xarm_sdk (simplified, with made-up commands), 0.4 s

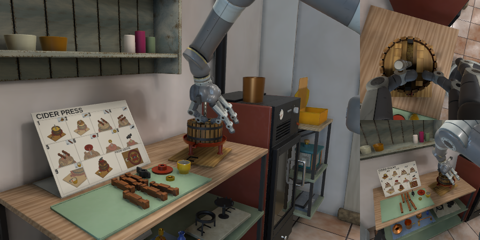R 669 4 138, 10 -39 -91, -95 -31 3, 9, tips 0 -18 158, 30 95 176, 0 14 160, -30 96 176. Camera -27 891 381, 68 -70 -20, -72 -70 0
arm.set_servo_cartesian([669.4, 4.4, 138.4, 178.4, -24.0, -71.3])
arm.set_gripper_position(51)
arm.move_thumb(0.0, -18.1, 158.1)
arm.move_index(30.3, 94.7, 176.3)
arm.move_middle(0.0, 14.3, 160.4)
arm.move_ring(-30.3, 95.6, 175.8)

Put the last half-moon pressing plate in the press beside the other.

arm.set_servo_cartesian([666.5, 4.2, 137.1, 178.2, -24.0, -71.3])
arm.set_gripper_position(108)
arm.move_thumb(0.0, -22.8, 158.0)
arm.move_index(30.3, 94.7, 176.4)
arm.move_middle(0.0, 19.4, 160.3)
arm.move_ring(-30.3, 95.3, 175.9)
